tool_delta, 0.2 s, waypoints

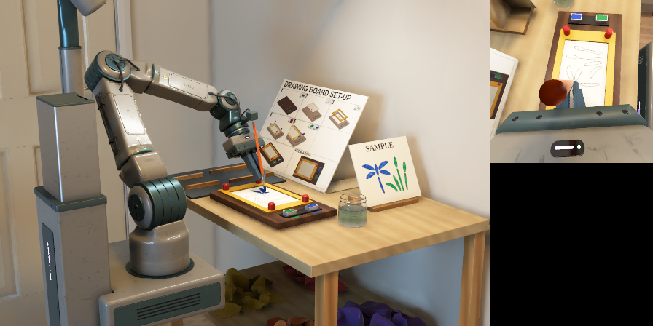R 33 561 1996, 43 81 -40, -69 1 -72, 6. Base. Camera 631, 0 25 97, 100 1 0

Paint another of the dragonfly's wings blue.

R497511499499499500494 B500500500
